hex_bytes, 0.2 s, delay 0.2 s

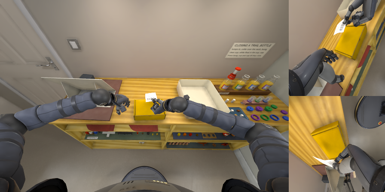R 58 510 403, -58 22 79, 1 97 -26, 0, tips 15 38 124, 18 49 125, 6 44 65, -10 42 58, -22 41 52. L -132 523 350, -8 100 -3, -52 -7 -85, 58, tips 15 -10 124, 21 -83 125, 4 -83 125, -13 -83 122, -28 -86 109. Base. Head 0 49. Camera 1540, 0 75 66, 100 0 0

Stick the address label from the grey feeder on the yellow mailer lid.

8238807FC80181C807FF28008008008008008008008008008008008008008008006E76B58277F781098F653800800800800800800800800800800800800800800800800800800800800
